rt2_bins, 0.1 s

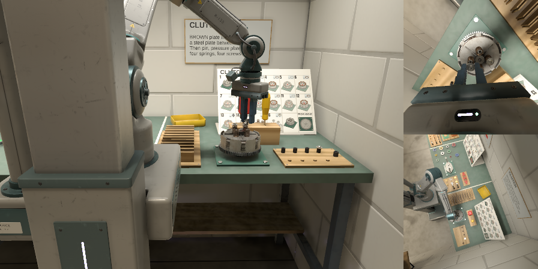R 320 -343 919, 0 0 -100, 70 72 0, 19. Base. Camera -573 -177 1155, 95 -2 -31, -1 -100 1

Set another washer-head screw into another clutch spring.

0 128 128 123 128 128 128 255 128 128 128
